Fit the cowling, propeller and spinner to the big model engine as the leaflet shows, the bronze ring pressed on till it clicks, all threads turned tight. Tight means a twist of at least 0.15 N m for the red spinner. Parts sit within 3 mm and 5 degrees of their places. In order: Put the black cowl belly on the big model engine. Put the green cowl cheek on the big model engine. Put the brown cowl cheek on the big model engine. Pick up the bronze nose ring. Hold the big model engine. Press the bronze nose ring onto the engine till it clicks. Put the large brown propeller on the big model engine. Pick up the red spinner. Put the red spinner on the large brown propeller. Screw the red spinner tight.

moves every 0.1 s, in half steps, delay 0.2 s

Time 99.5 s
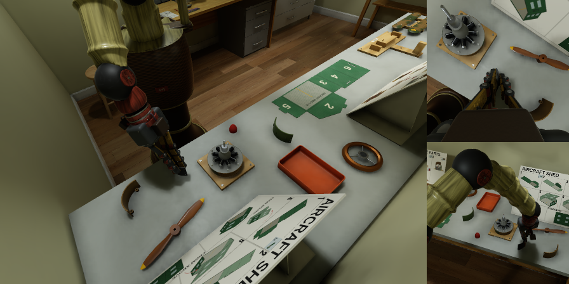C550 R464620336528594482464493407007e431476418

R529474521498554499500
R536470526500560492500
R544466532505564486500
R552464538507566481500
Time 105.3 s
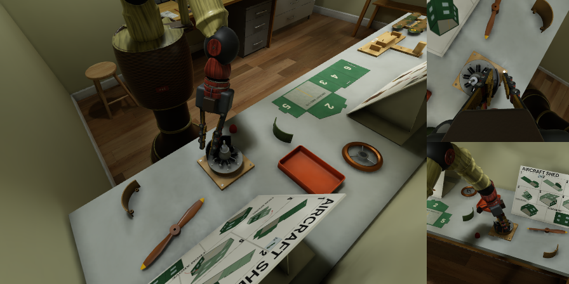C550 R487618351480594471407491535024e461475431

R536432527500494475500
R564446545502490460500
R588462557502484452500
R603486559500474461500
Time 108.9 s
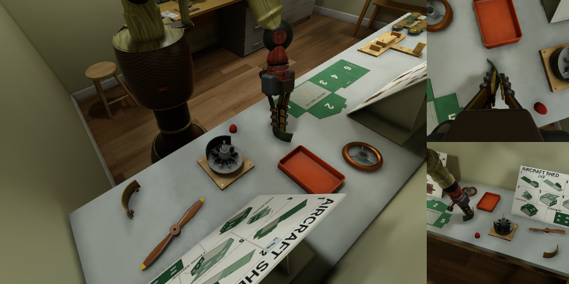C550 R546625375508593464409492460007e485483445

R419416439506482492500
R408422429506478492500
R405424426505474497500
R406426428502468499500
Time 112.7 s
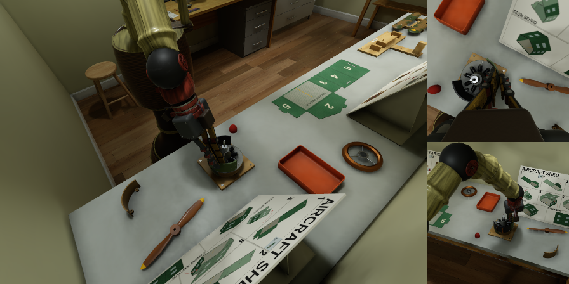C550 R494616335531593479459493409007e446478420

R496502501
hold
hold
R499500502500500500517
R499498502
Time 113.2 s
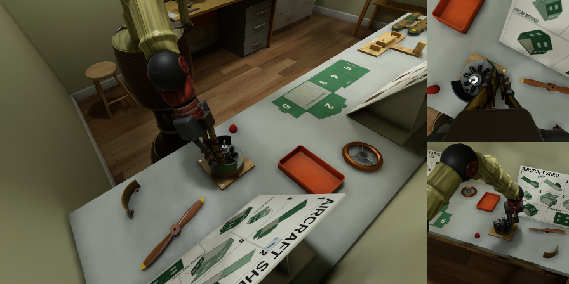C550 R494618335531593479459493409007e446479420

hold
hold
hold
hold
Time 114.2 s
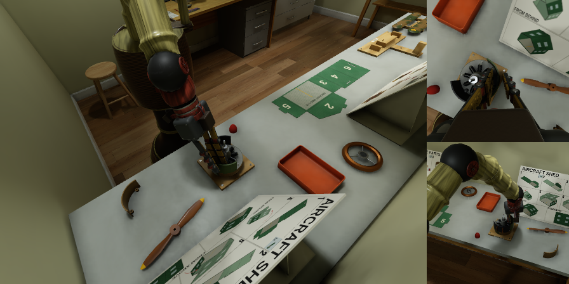C550 R494618335531593479459493409024e446479420

R499450502
R503426503493502506500
R505426509489504513500
R502428506484504519500
R494440500485504521500
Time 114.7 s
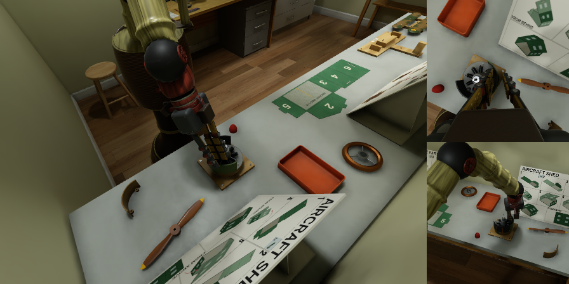C550 R494611335530593478458492409024e445474423

R490450494490504515500
R493458496494502510500
R493474498
hold
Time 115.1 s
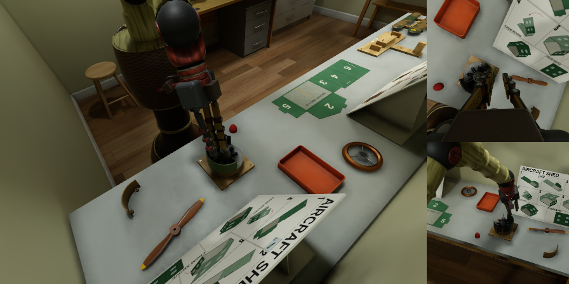C550 R494599335518593468458478412024e447467431

R497496503
hold
hold
hold
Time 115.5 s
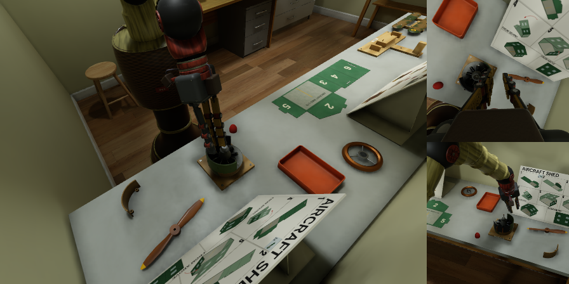C550 R493596334516593467458476412024e447465432

Re505506488
B504502500
B510506500
B518510500
B525513500
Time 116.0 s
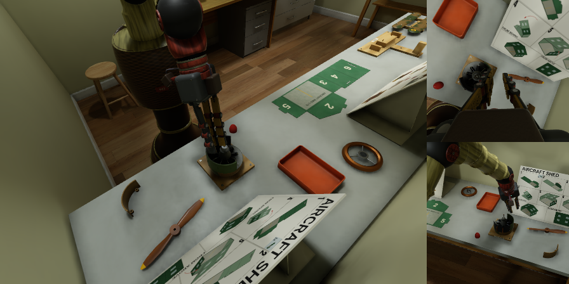C550 R494595334516593467458476412024e448465432

B530516500
R498498501 B533518500
B535519500
B535519500
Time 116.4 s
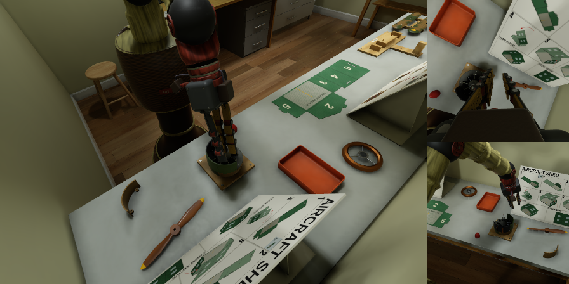C550 R501596326516593467458476412024e455465424

B532517500
B526515500
B520511500
B513507500
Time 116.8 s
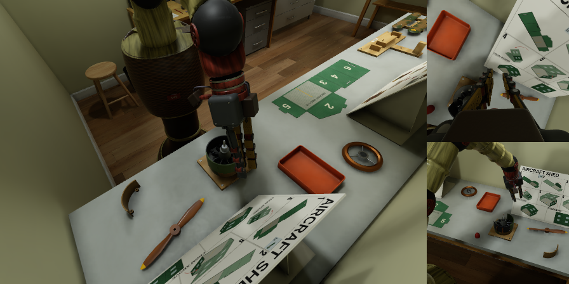C550 R512596315516593467458476412024e465465413

hold
hold
hold
hold
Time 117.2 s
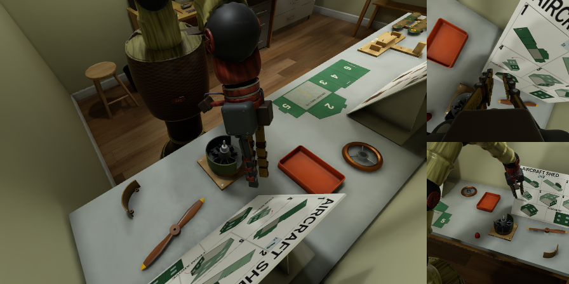C550 R516596311516593467458476412024e469464409

hold
hold
hold
hold
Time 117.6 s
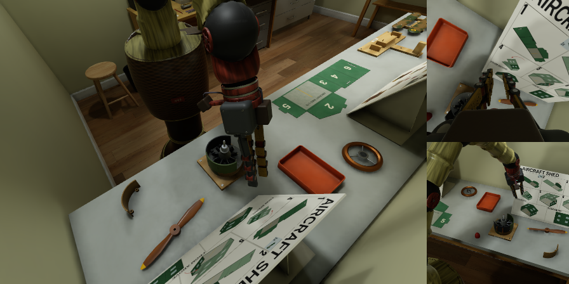C550 R516595311516593467458476412024e470465408

R472500503500506500507
R443506505501512498500
R410512506503522497500
R388514507503530495500
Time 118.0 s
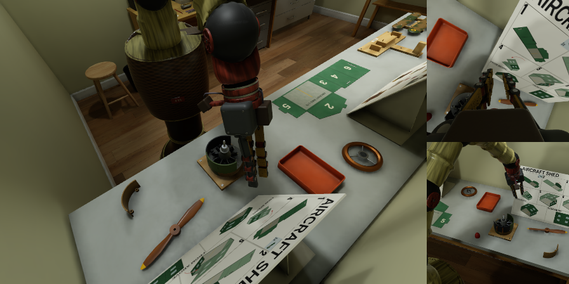C550 R515596311515593467457476413024e469465409

R374518509504540493500
R368522511506548490500
R368524509505556488500
R368526511505560488500
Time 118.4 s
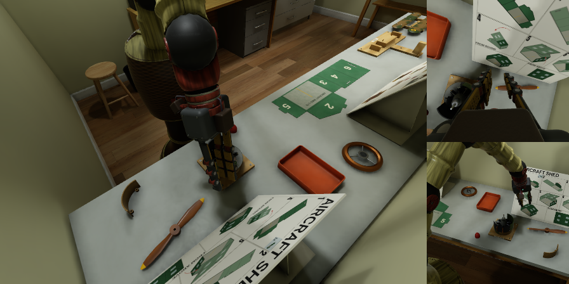C550 R494599312512593467440480422031e461463409

R368524511505562488500
R368524509507562488500
R368524509511558489500
R370522508516554490500
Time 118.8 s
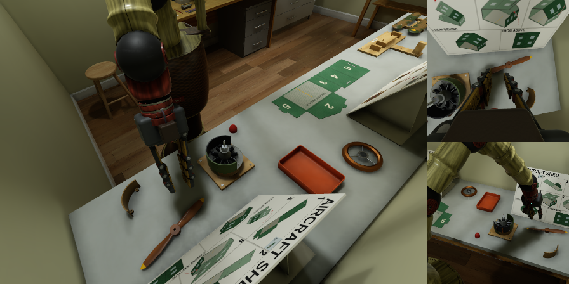C550 R469605313507594466413489451031e451462408

R378520510523544494500
R391516511531532498500
R407512508533520501500
R423514508533514501500
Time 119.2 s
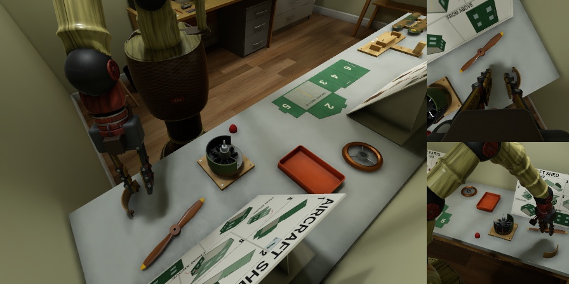C550 R443610315503597475401499486031e440465404

R446518506526508503500
R466522505518506504500
R486518504
R497512505502500501500
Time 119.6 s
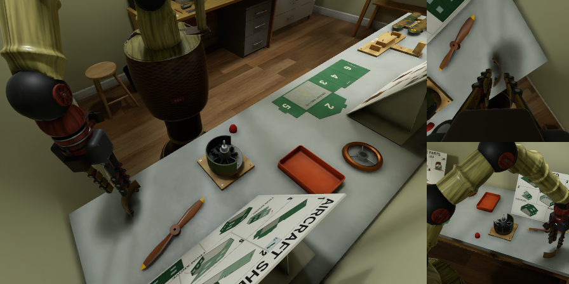C550 R427613316501600496400501497031e432472396

hold
hold
hold
hold
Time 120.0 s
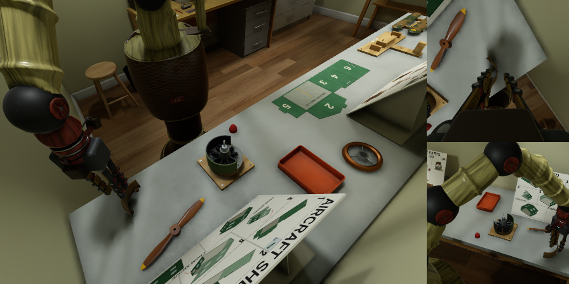C550 R425617316500600500400500498031e431475393

hold
R502498501
R505496503
R505496503
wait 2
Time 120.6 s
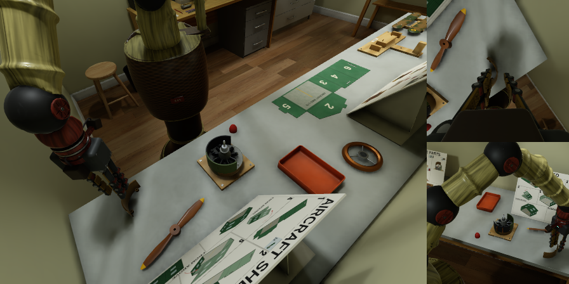C550 R426617316500600500400500498031e431475393

R505516505500502500500
R508536508
R508550508
R503544503500500500468
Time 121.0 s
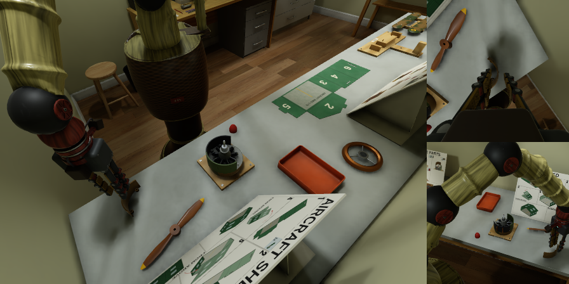C550 R426619316500600500400500499031e432475393

R501536502
R501524504
R501510504
hold
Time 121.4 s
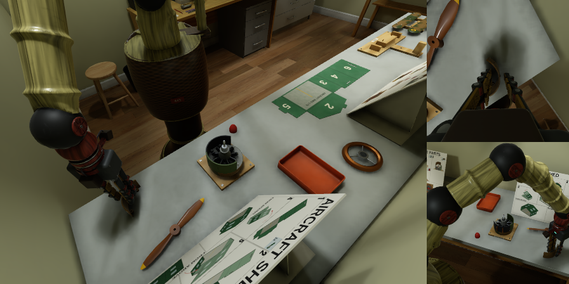C550 R427628317500600501400500499031e432481389

hold
hold
hold
hold
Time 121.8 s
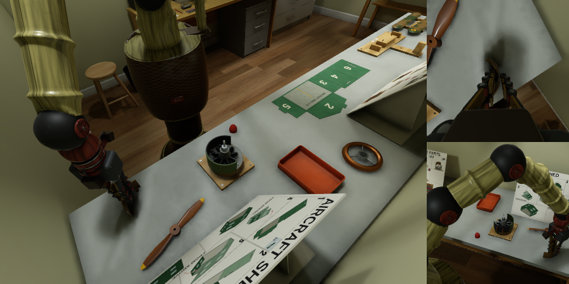C550 R427629317500600500400500499010e432482388

R502472501
R506448500496494499500
R525430491487478499500
R544432488482460501500
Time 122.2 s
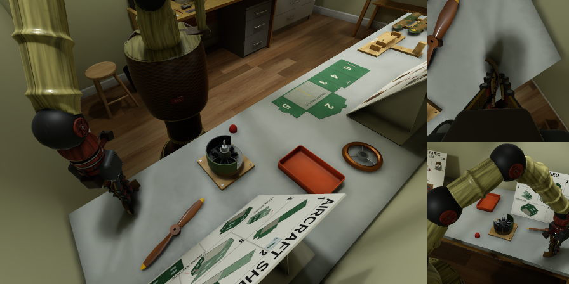C550 R427627317500600500400500499007e432481389

R559444482476446504500
R567456478473438507500
R571466481473436509500
R577470485476436511500
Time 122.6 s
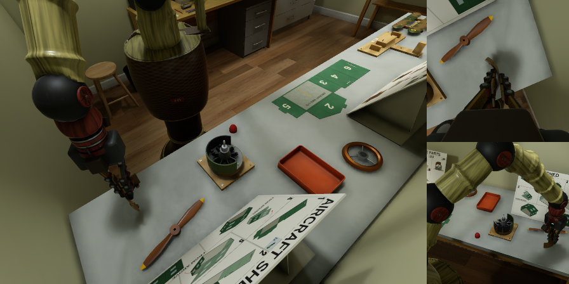C550 R436615314501599487405497470007e436472396

R586474496480436512500
R592478502483434513500
R598478509485434514500
R601484514490434515500
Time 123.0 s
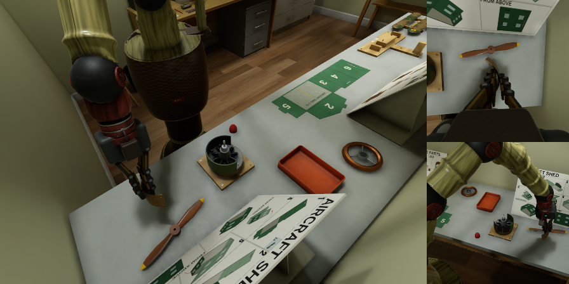C550 R452610311503596472428483433007e443467402

R606484517492434515500
R610488522493434514500
R611488528494434516500
R608488531496434516500
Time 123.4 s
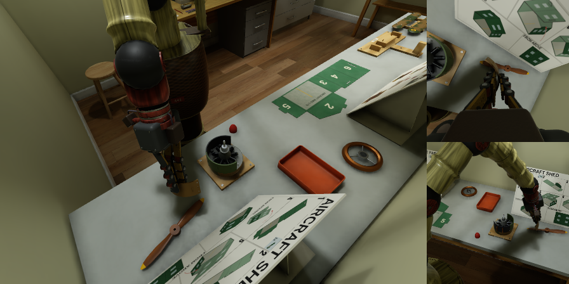C550 R472607314507594467467471410007e452464406

R600490533498434517500
R592492533498434517500
R580492536500434516500
R570492537500434516500
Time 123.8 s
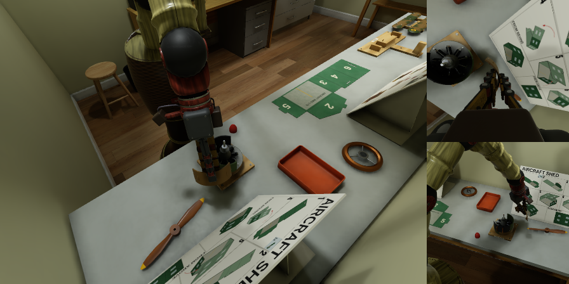C550 R491606319510594468508468406007e461464409

R558492538503434518500
R550494540505434519500
R539494543507434519500
R529496546507434519500
